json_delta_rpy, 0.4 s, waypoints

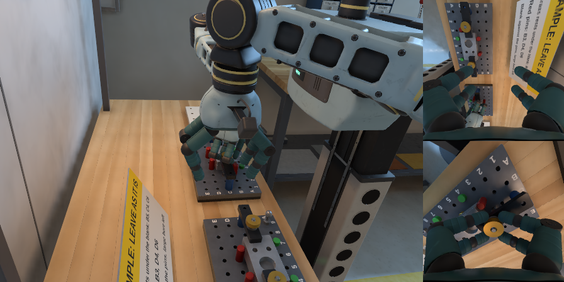R 312 21 71, 1 0 -100, 59 81 0, 12, tips 19 -14 109, 19 14 109, -19 15 110, -19 -14 109. L 403 301 251, 0 0 -100, 100 -1 0, 64, tips 19 40 124, 19 -39 124, -19 -40 124, -19 40 124. Base. Camera 513 667 516, -20 -84 -50, -98 18 9

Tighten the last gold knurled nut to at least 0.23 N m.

{"right": {"position": {"x": 0.1, "y": 0.2, "z": -0.1}, "rotation": {"roll": 0.0, "pitch": 0.1, "yaw": 18.7}, "grip": 0.06, "thumb": {"thumb_x": 0.0, "thumb_y": 3.4, "thumb_z": -1.5}, "index": {"index_x": 0.0, "index_y": -3.6, "index_z": -1.4}, "middle": {"middle_x": 0.0, "middle_y": -6.3, "middle_z": -1.0}, "ring": {"ring_x": 0.0, "ring_y": 6.6, "ring_z": 0.0}}, "left": {"position": {"x": 0.0, "y": 0.1, "z": 0.0}, "rotation": {"roll": 0.1, "pitch": 0.0, "yaw": 0.0}, "thumb": {"thumb_x": 0.0, "thumb_y": 0.2, "thumb_z": 0.0}, "middle": {"middle_x": 0.0, "middle_y": 0.3, "middle_z": -0.2}, "ring": {"ring_x": 0.0, "ring_y": 0.4, "ring_z": 0.2}}, "base": {"forward": 0.1, "left": -0.1, "turn_left": 0.0}}
